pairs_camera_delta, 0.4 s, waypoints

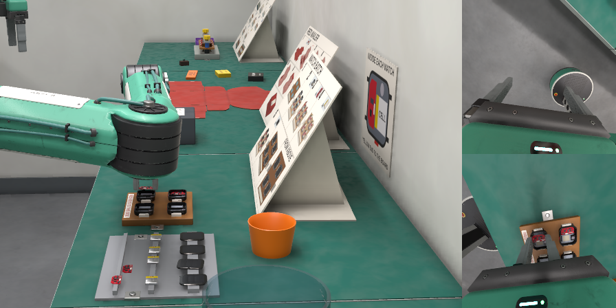R -174 60 1472, -1 96 29, 100 -1 6, 27. L -578 -297 1952, 0 96 29, 47 26 -84, 110. Base. Camera 537, 0 -96 -30

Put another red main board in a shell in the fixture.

R: position x=+0 y=+7 z=+2 grip=-5 | L: position x=+0 y=+0 z=+0 rotation rx=+0.1 ry=+0.0 rz=+0.0 | base forward=+0 left=+0 turn_left=+0.0
